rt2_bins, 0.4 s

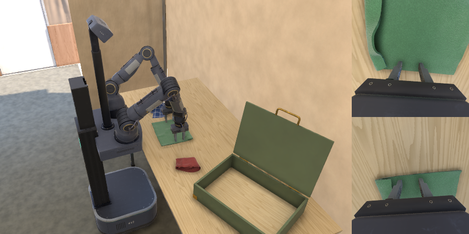R 406 -183 17, 0 0 -100, -100 8 0, 44. L 423 39 18, 0 0 -100, -100 8 0, 44. Base. Camera -234 -1687 1387, 31 75 -59, 93 -38 0

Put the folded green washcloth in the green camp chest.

0 129 128 124 128 128 127 176 130 128 124 128 127 128 169 128 128 128
